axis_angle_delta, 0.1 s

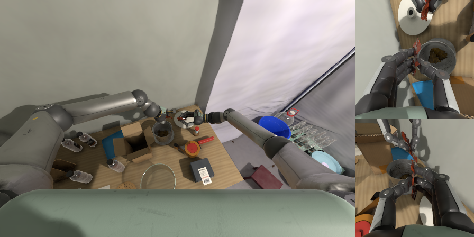R 595 -30 182, 15 94 -30, 98 -11 15, 0, tips 0 -10 144, 23 7 147, 0 5 146, -23 8 147. L 592 88 214, 45 -16 -88, -89 -4 -45, 0, tips 0 9 145, 23 -6 147, 0 -6 146, -23 -7 147. Base. Head 0 54. Camera 130 0 850, 58 0 -82, 0 -100 0

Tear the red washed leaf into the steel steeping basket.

right position: 0.0 0.0 0.0; rotation: -0.57 -0.30 -0.77 0.1; thumb: 0.0 1.9 -1.0; index: 0.0 -1.3 -0.6; middle: 0.0 -0.5 -0.2; ring: 0.0 -1.4 -0.7
left position: 0.3 -0.1 -0.2; rotation: 0.36 -0.77 0.52 9.6; thumb: 0.0 -2.0 -1.0; index: 0.0 1.2 -0.6; middle: 0.0 0.9 -0.4; ring: 0.0 1.1 -0.5
base: 0.0 0.0 0.0
